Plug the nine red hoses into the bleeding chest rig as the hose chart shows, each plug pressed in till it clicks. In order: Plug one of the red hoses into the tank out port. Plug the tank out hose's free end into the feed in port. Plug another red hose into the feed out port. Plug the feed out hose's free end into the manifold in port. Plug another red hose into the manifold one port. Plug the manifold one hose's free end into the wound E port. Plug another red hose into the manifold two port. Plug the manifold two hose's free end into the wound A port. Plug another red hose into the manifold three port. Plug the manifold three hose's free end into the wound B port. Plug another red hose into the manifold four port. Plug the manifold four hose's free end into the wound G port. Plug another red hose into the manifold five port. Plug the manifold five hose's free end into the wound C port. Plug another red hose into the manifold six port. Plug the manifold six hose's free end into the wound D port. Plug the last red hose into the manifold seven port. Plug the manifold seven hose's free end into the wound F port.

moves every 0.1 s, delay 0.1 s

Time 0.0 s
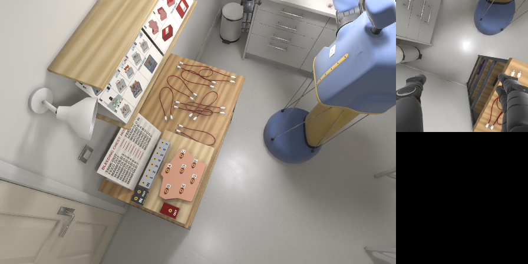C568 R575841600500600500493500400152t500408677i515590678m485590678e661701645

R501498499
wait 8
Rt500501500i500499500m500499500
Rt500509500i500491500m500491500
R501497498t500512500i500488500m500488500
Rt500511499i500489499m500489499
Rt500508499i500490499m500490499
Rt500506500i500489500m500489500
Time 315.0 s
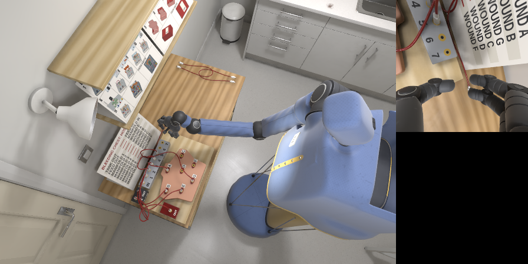C568 R445877407463592512433464565026t500475659i515523660m485523660e590863399

R488527537494492479500
R490530535494493482500
R491528527496496487500
R493523518499498493500
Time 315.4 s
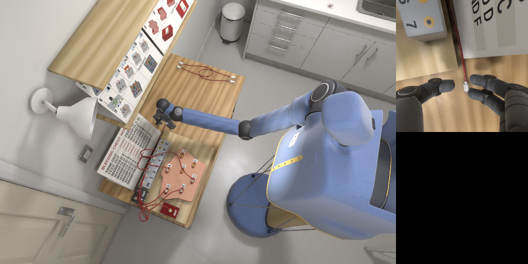C568 R440891424495600499418497557026t500475659i515523660m485523660e569855396

R497515507
R500507500501500500500
hold
R501500499
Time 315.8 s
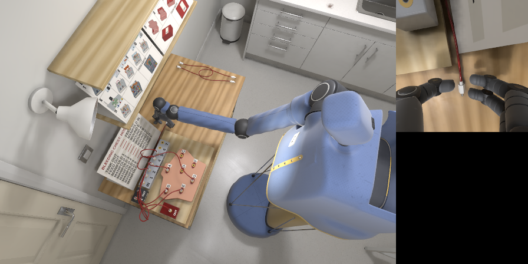C568 R439898427500600498417501556026t500475659i515523660m485523660e564852397

hold
hold
hold
R501499500500502501500
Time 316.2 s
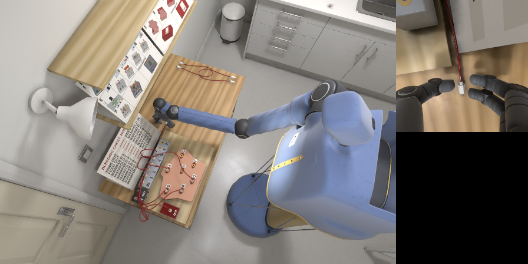C568 R439898427500600498417501556026t500475659i515523660m485523660e564852397

R502501501499504501500
R502502501499505501500
R501502501499505501500
R501501501499505501500
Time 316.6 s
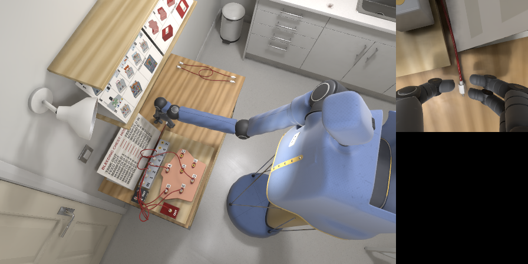C568 R439899428498600497421501561026t500475659i515523660m485523660e565852396

R501501501500504501500
R501503500
R501504499500501500500
R501504499
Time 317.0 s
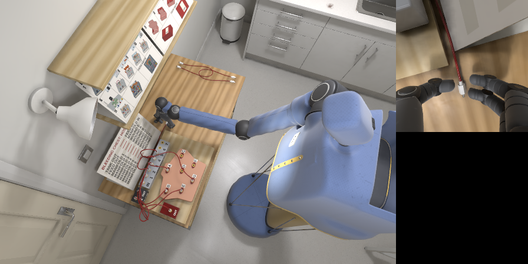C568 R439901428497600496424500564026t500475659i515523660m485523660e565853396

R500503499
R500504499
R500504499
R501504499
